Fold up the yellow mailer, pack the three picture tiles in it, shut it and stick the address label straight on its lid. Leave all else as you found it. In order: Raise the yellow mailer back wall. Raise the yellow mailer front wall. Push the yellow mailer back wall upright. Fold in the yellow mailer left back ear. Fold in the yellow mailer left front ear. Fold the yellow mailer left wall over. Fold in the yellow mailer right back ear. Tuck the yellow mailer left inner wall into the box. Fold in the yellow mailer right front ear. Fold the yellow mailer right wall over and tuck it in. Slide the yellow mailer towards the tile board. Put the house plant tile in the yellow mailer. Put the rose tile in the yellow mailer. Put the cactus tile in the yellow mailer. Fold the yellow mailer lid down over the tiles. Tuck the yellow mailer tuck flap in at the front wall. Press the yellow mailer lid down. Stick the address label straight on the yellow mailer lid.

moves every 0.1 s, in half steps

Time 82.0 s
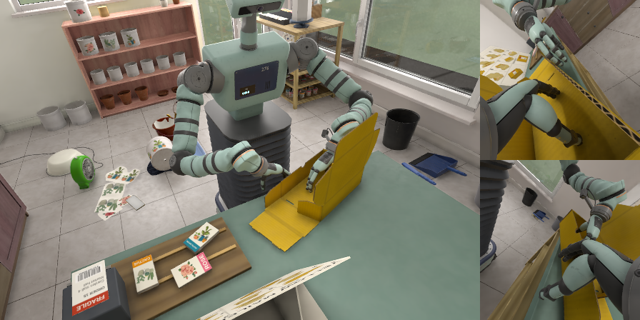C537 R513663428504600509596494529067t513500605i518579606m503581605e434648451 L553667434499600498578502562081t512507603i518411604m504410605e608634510

R432498454494502498500m497501499e457492506
R441500470494502498500m498500500
R471498487m501498501 Lm502506502
R494498498m502497501
hold
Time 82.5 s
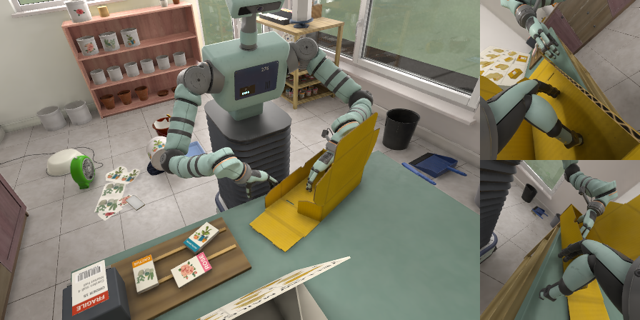C537 R502662421506600505596493528067t513500605i518579606m502580605e427647452 L553667434499600498578502562081t513507603i518411604m506410605e608634510

Rm501498500 Lm501506503
Rm501499500 Lt503499501
Lm500506503
hold
Lt503499500m499506502
Lm499505502
Lm499505502
Lm498505502
R500498500
hold
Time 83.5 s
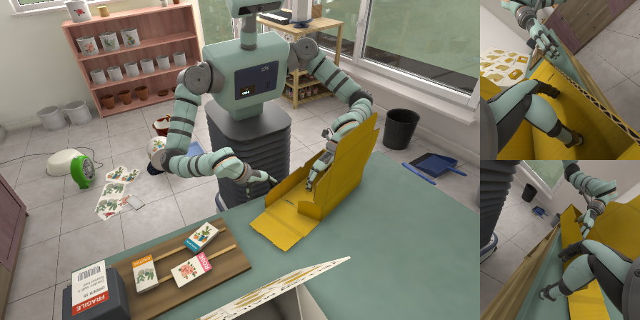C537 R502663421505600505596493528066t513500605i518579606m503579605e427647452 L552667434498600498579503561081t513507603i518411604m505411606e608634510

Lm498505501
hold
Lm498505501
Lm497505502
hold
hold
hold
Lm497504502
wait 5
Lm497504502
hold
hold
hold
hold
Lm496504502
Lt504499500
Lm496503502
hold
hold
hold
hold
Lm497503501
hold
Lt502499500
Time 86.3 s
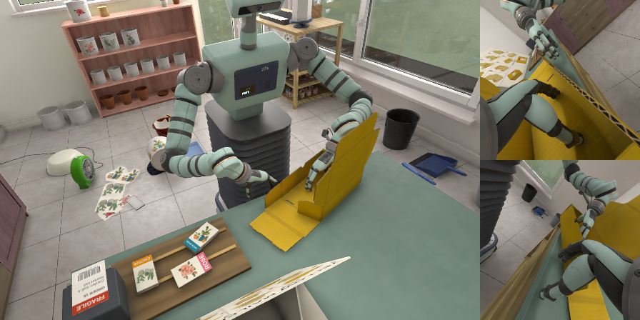C537 R502662421505600505596493528066t513500605i518579606m503579605e427647452 L552667434498600498579502561081t514507603i518411604m503411605e608634510

hold
hold
hold
hold
hold
hold
Lt501499501
hold
Lt501499500
Lm497502502
Lt500499500
hold
hold
hold
hold
hold
hold
hold
Lt500499500
Lm497502501
hold
Lt499499500
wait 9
Lt499499500
hold
hold
hold
hold
Lt498499500m498502502
hold
hold
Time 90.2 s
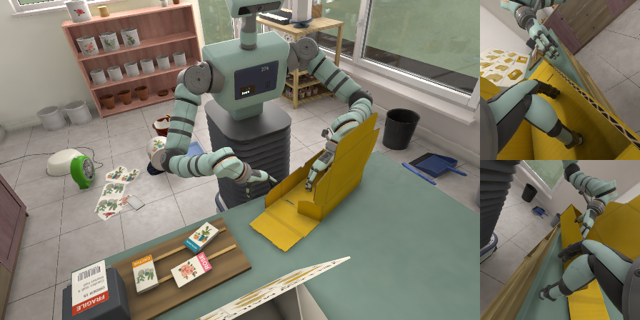C537 R502662421505600505596493528066t513500605i518579606m503579605e427647452 L552667434498600498579502561081t514507602i518411604m503410605e608634510

hold
hold
hold
hold
hold
Lm498501501
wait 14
Lt497499500
hold
hold
L504516501503500497500
hold
Lm498501502
hold
hold
hold
hold
hold
hold
Lm498502501
hold
Lm499502501
hold
hold
Lm499502501
hold
hold
hold
hold
hold
hold
hold
hold
Lt498499500
hold
hold
hold
hold
hold
hold
hold
R499498497500498500500 L503514499
R493500489500488500500 L501496498
